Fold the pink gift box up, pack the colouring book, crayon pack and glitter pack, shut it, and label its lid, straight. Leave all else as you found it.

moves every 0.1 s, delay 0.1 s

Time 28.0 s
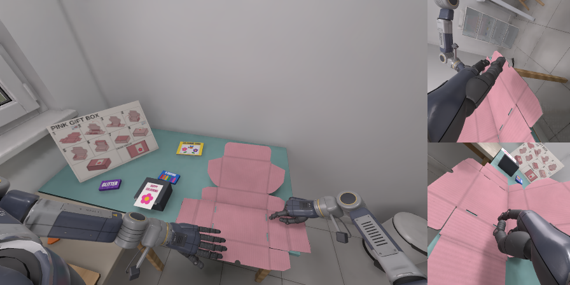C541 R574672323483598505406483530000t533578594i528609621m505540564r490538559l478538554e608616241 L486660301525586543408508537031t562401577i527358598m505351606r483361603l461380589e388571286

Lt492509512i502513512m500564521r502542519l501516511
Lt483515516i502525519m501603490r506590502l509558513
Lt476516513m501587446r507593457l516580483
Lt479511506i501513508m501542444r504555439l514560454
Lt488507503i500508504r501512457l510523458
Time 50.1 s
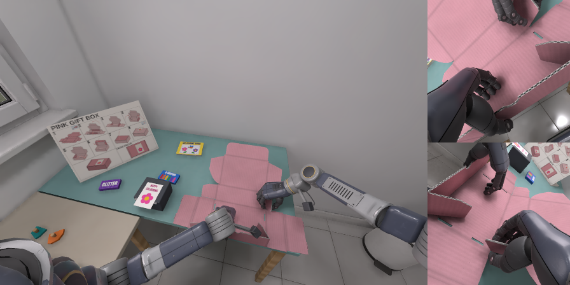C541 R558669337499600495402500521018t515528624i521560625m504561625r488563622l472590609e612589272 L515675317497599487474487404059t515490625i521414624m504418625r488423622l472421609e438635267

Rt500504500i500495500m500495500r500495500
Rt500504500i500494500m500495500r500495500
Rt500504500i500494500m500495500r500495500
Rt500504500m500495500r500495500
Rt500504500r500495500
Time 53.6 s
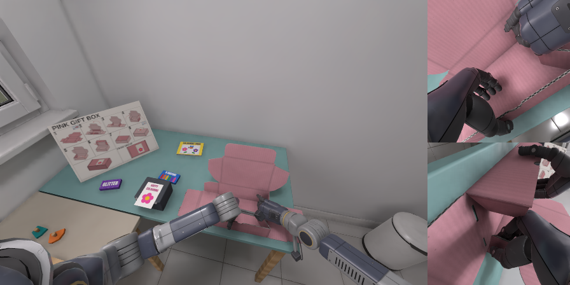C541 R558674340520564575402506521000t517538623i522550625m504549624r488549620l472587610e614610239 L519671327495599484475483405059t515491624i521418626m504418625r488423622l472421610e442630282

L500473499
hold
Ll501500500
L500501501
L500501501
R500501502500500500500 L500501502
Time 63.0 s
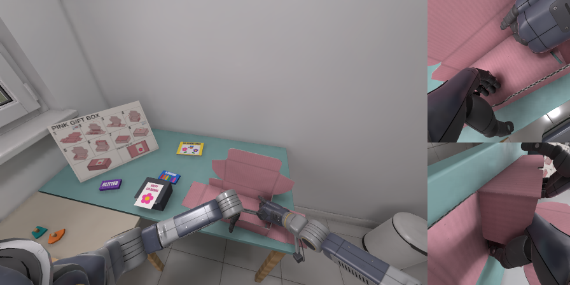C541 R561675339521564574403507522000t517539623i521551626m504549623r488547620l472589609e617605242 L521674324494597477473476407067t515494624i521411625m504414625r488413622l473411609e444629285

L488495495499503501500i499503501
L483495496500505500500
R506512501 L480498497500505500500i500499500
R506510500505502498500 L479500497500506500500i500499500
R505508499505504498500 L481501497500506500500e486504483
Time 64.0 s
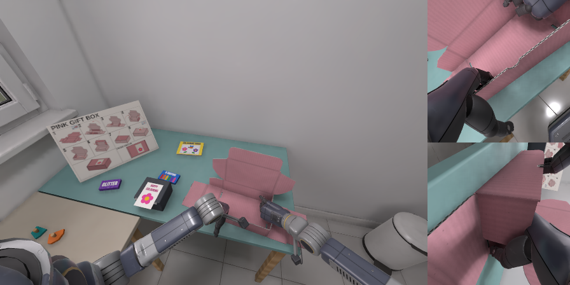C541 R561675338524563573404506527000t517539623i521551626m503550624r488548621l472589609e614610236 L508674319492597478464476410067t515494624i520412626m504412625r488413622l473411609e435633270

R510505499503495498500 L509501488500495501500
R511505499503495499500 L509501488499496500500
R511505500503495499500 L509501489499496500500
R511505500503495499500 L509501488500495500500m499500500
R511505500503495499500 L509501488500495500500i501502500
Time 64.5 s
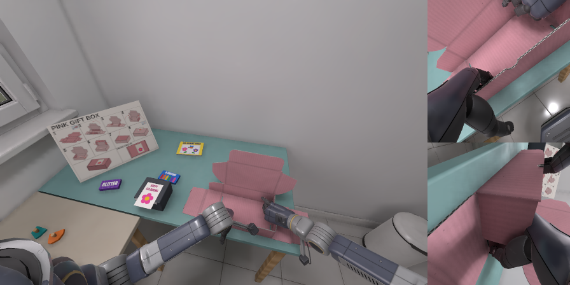C541 R564675337518563576402506518000t517539623i521551626m503550624r488549621l472589609e620599243 L513674313494597477472476407067t515494624i521412626m504412625r488413622l473411609e439634269

R511505500503496499500 L510501488499495500500
R510506500502496497500 L508501490499496500500m500501500
R508509501502498493500 L505501494500498500500
R506512501502499490500 L502497499
R506512501 L501486505m501501500
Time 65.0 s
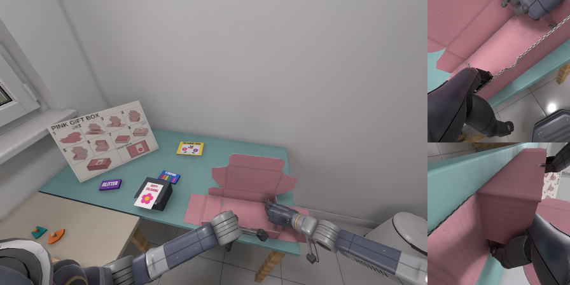C541 R566675337514563577401509510000t517539623i521551626m503550624r488549621l472589609e623591249 L517674308496597477480476405067t515494624i521412625m503412625r488413622l473411609e442635269

L500472510
L497460512i499501500e501489528
L493456511500503500500i499499500
L488464513503508498500
L484476517505514496500
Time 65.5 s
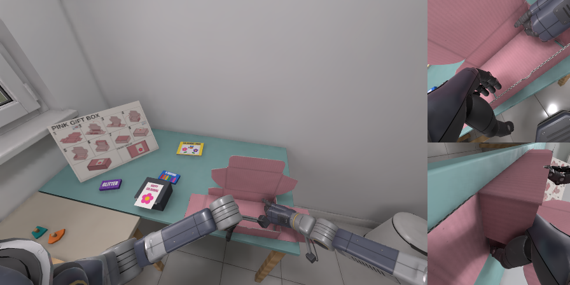C541 R566676337516563576401513510000t517539623i521551626m504549624r488548620l472589609e622592250 L516658313496597477478477405066t515494624i521414625m504413625r488413622l473411609e442631280

L480488521507520494500
L478496524509524493500e470503474
L477500525510525492500m500499500l499500500e470501473
L476500525510525492500
L476501525510526493500
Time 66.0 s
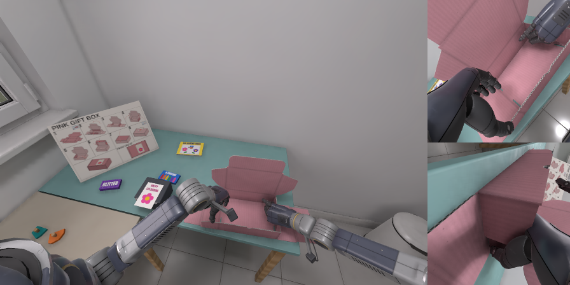C541 R566676337516563576401513510000t517539623i521551626m504549624r488548620l472589609e623592250 L505651324501600492443494418066t515494624i521413626m504413625r488413622l473411609e429631271

L476501526510526493500
L475501526510526492500l501500500
L478500523509522493500
L488499513505512496500
L498500504502504499500
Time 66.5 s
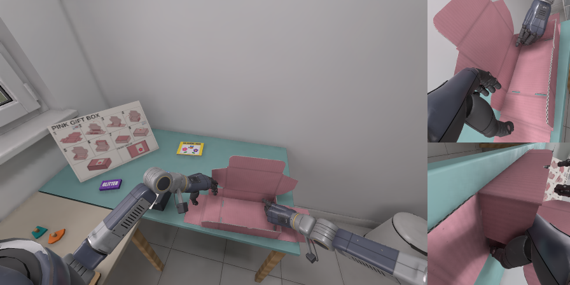C541 R566676337516563576401513510000t517539623i521551626m504549624r488548620l472589609e623592250 L493651338515599506413516453066t515494624i521413626m504412625r488413622l473411609e415626267

hold
hold
Lt502499500i500499500
Lt521491501i501489499m500494501r500498500
Lt547465492i502473493m500479501r499486499l498496499
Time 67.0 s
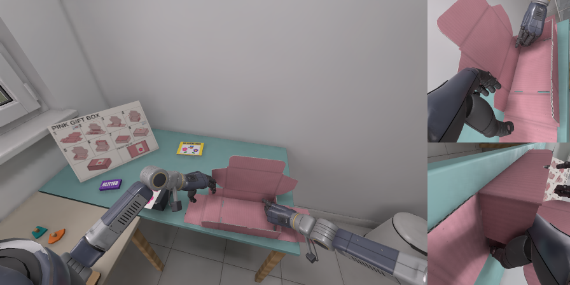C541 R566676337516563576401513510000t517539623i521551626m504549624r488548620l472589609e623592250 L492651339516598508412518456066t515494624i521413626m504412625r488413622l473411609e414625267

Lt553441475i505453478m500455492r497470495l494486494
Lt530427458i504461478m500450482r496455483l490475485
Lt494433456i503478485m500464481r496464482l490473479
L501500500t487461473i501492493l494482485
Lt490485488i501495494m500492492r499491492l498494495
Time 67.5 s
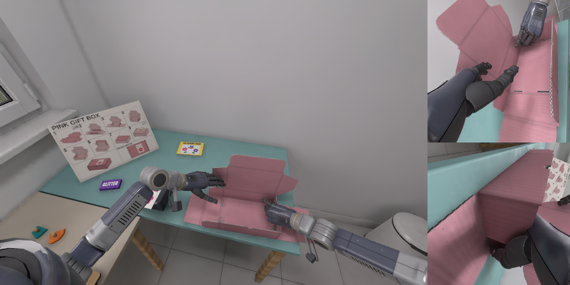C541 R566675337516563576401513510000t517539623i521551626m504549623r488547620l472589609e623592250 L492651339516598508412518456040t573414585i526362603m504357611r484367608l463387596e414625267

R506511502502501498500 Lt493499502i502500500m500509507r500498498l499499498
Lt492507511i503510509m500562520r502533517l501511508
Lt486514517i502524519m501602492r505586506l508549514
R507511501 Lt477519515i502521515m501589449r507597463l514578490
Lt475514509i500519511m501544444r505561438l514565459
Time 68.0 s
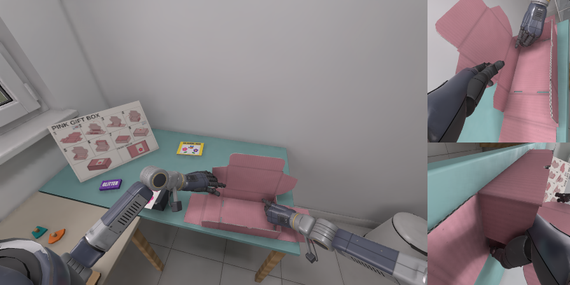C541 R566676337517562576401514510000t517538623i521551626m504549623r488547620l472589609e623593249 L492651339516598508412518456000t557408586i529370610m504417625r485402620l464398601e414625267

Lt481506503r502516453l511529453
Lt487506501l504503473
Lt491505500i500503501m500499494r500499496
L497504504500502499500t497508495l500500497
L482513516501506495500t500508499
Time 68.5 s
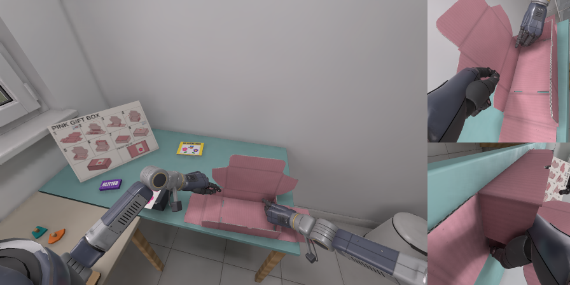C541 R566676337517562576401514510000t517538623i521551626m504549623r488547620l472589609e623593249 L492651339516598508412518456000t533411596i529389621m505460567r490462559l478463556e414625267

L467522527503509491500t499504499
L460526531504510490500t499503500
L466526531504509490500
L481527532502507491500
L499528531500504492500
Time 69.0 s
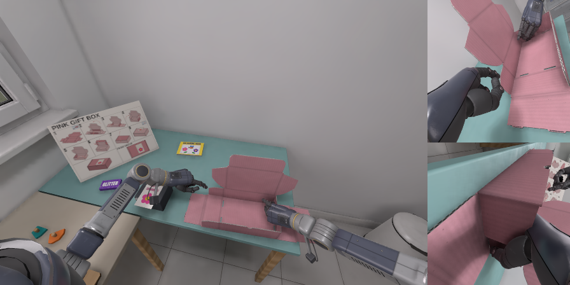C541 R566676337517562576401514510000t517538623i521551626m504549623r488547620l472589609e623593249 L477662352531594509410533471000t532422594i529390622m505460564r490462558l478463554e413624270

L517527525498501494500
L526523516497499496500
L523515501498501499500
L515507486e500505492
L505501473501498503500
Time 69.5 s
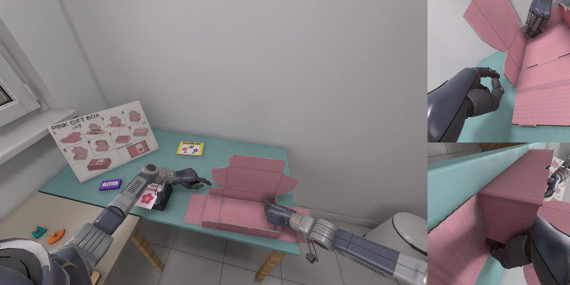C541 R566676337516563576401514510000t517538623i521551626m504549623r488547620l472589609e623593249 L483674362542591504413541473000t532422594i529390622m505460564r490462558l478463554e422622283

L501498465503494504500
L505497463505490504500
L511497467507489503500e516522441
L514497477507492501500
L514500485505495500500
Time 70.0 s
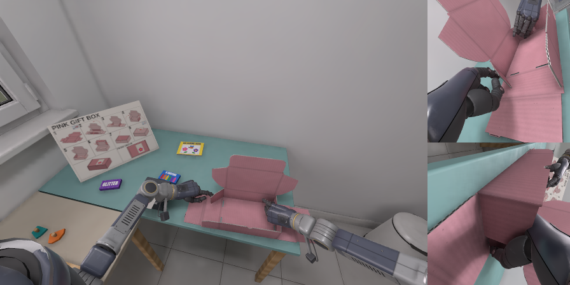C541 R566676337517562576401514510000t517538623i521551626m504549623r488547620l472589609e623592249 L486674345535592516415539465000t532422594i528390621m505460564r490462558l478463554e423632258

L513502489505496500500e533512472
L512502489505496501500e533510472
L515500492506495500500i501499499e515503478
L520500495507493499500e489496486
L523502494507493498500i501498499e475493492
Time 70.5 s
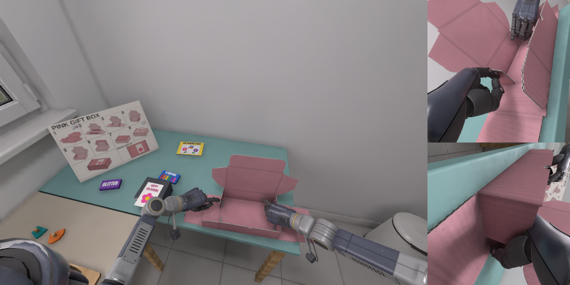C541 R566675337516562576401514510000t517538623i521551626m504549623r488547620l472589609e622592249 L493673339533590530419543461000t532422594i528392622m505460564r490462558l478463554e437637243

L527504496507492497500e478494499
L531505503508491497500e490498506
L532505512508491497500e505502512
L528504522507492496500i501498499e519506514
L516498515504494497500e508503511
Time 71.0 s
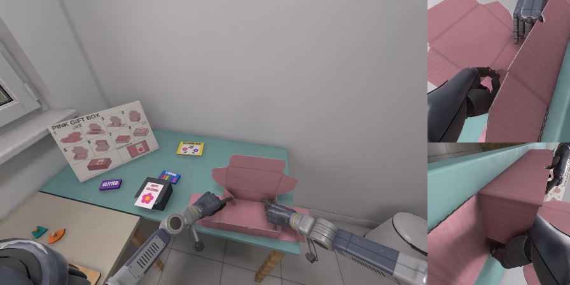C541 R566675338517562576401514510000t517538623i521551626m504549623r488547620l472589609e623592250 L508675341531583547428553456000t532422594i529391621m505460564r490462558l478463554e430635244

L503489494501498500500e488497499
L494480480499501501500i499498500e480493488
L493471477i499499500e482493483
L495465479498501501500e481492488
L492466481496503503500i500501500e478491496
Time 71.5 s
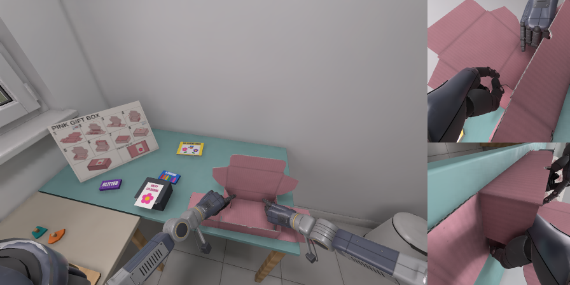C541 R566676338517562576402514511000t517538623i521550626m504549623r488547620l472589609e623593249 L510667338531581551430555455000t532422594i529389621m505460564r490462558l478463554e427634242

L487472483493505504500e473489505
L479482487488508507500e462482522
L473490490484512510500e457474536
L469495491483514511500e457468539
L467500490483515509500e462466534
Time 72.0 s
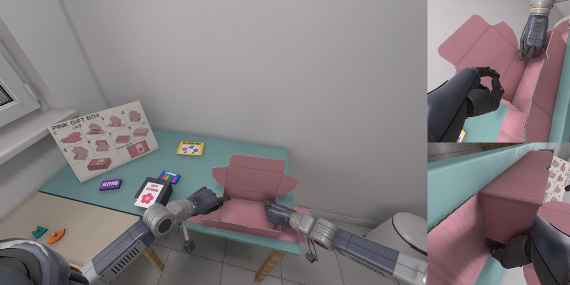C541 R566676338517562576402514511000t517538623i521550626m504549623r488547620l472589609e622593249 L500654328527591532419539456000t532422594i529390621m505460564r490462558l478463554e410625249

L466507488487515506500e469469517
L464515485492514501500e478477496
L462524482496514495500e489492474
L464529481500512491500e501503463
L473529481507508490500e504504461
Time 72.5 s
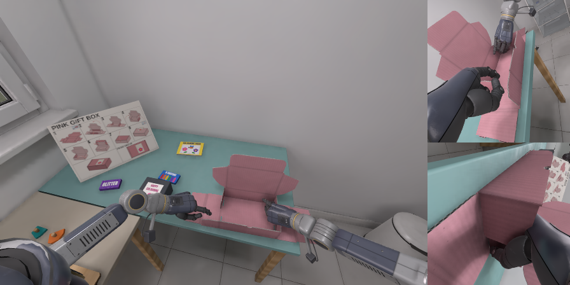C541 R566675337517562576402514511000t517538623i521550626m504549623r488547620l472589609e623593249 L480660320525596507407526474000t532422594i529390621m505460564r490462558l478463554e395612252

L484528482511502493500e502500465
L502522485512498497500e499496476
L516515490510495499500e495492491
L517508503506496500500e496496507
L511504516e499503519
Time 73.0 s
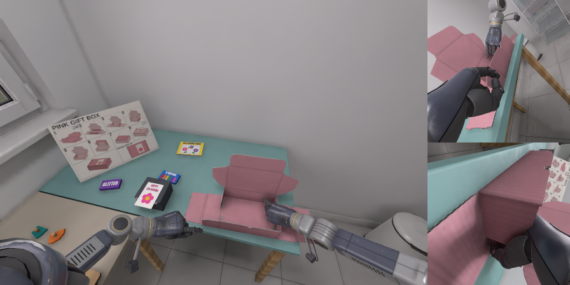C541 R566676338517562576402514511000t517538623i521550626m504549623r488547620l472589609e623593249 L476672312536590522410540482000t532422594i529390621m505460564r490462558l478463554e396612237

L508501527497500501500e500504532
L509499533493500502500
L516497531490500503500
L524496525487498505500
L531493516484496509500i499500500e499469572
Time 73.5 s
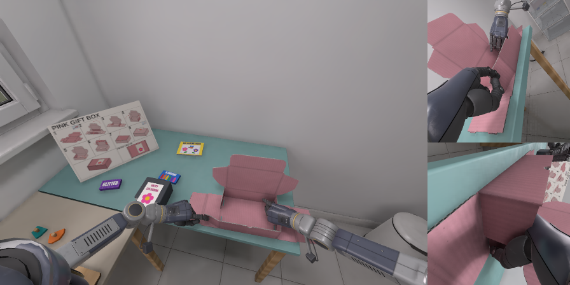C541 R567675338517562576402514511000t517538623i521550626m504549623r488547620l472589609e623593249 L481673324533593516409536479000t532422594i530391621m505460564r490462558l478463554e395611256

L534490506483494511500e504454580
L533489496483493512500
L530489488484492511500i499497500e520454562
L526489482484490511500e522471542
L523489476484488512500i500496499e521485528
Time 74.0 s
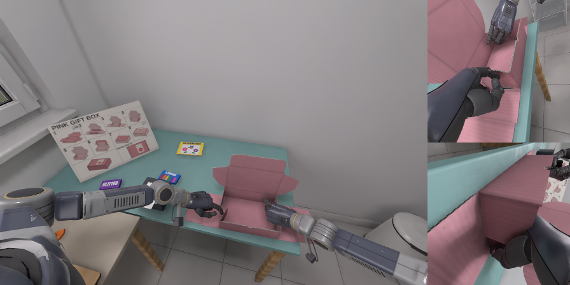C541 R566675337517562576402514510000t517538623i521550626m504549623r488547620l472589609e623593249 L496668325514598489408509462000t532422594i528393622m505460564r490462558l478463554e400589295

L517490472485487512500i501497499e519492520
L512491470487486511500i502497499
L507488483493491507500i502498499
L503482505499499501500i503498499
L499475515502502498500i503500500
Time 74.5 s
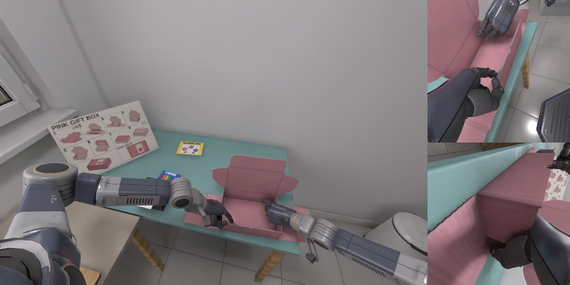C541 R566675337517562576402514510000t517538623i521550626m504549623r488547620l472589609e623592249 L504662312500595468419482445000t532422594i527386620m505460564r490462558l478463554e408584305

L497469513i501503501
L497466508500501499500i499503501e493478500
L497465507i499503501e494477500
L499474505500501500500e496484500
hold
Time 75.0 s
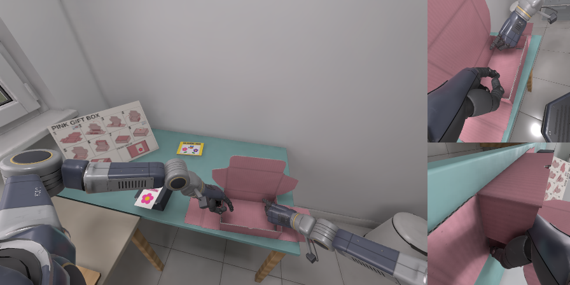C541 R566676337517562576401514510000t517538623i521550626m504549623r488547620l472589609e623592249 L502645318502595470417485446000t532422594i529389621m505460564r490462558l478463554e405574305

L500499501
hold
hold
hold
Le500504499
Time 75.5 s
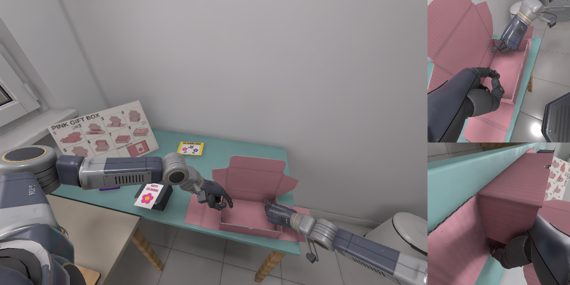C541 R566675337517562576401514510000t517538623i521550626m504549623r488547620l472589609e623592249 L502642318502595470417485447000t532422594i529390621m505460564r490462558l478463554e404572305

Le498520494
Le497537488
Le499544485
Le503544484
Le507543483
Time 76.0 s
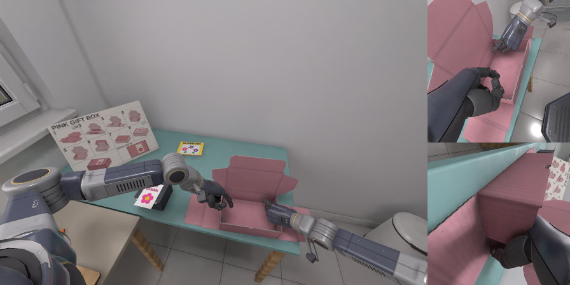C541 R566675337517562576401514510000t517538623i521550626m504549623r488547620l472589609e623592249 L502642318502595470417485447000t532422594i529390621m505460564r490462558l478463554e404585301

Le510542482
L501500501e514541481
Le517539481
Le519536482
Le522533482
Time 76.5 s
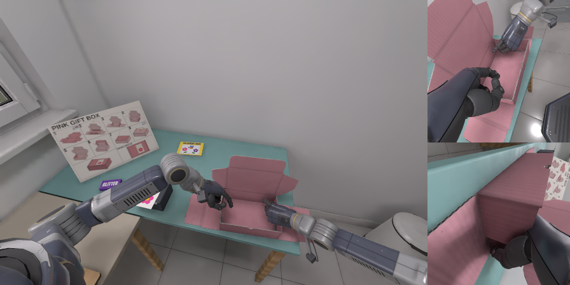C541 R566676337517562576401514510000t517538623i521550626m504549623r488547620l472589609e623592249 L502642319502595470417485447000t532422594i529390621m505460564r490462558l478463554e410608290

Le524531482
Le526528482
Le527525483
Le527521484
Le527519485
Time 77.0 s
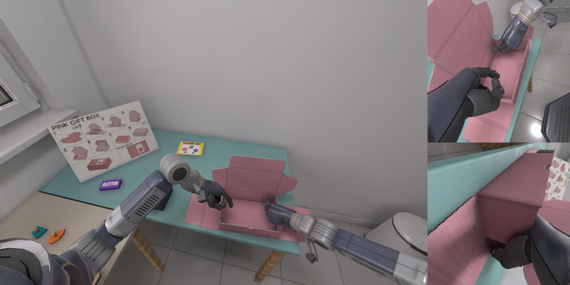C541 R566676337517562576401514510000t517538623i521550626m504549623r488547620l472589609e623592249 L502642319502595470417485447000t532422594i529390621m505460564r490462558l478463554e423625281

Le526516486
Le525513487
Le524511489
Le522509490
L490507500503495498500e518513471
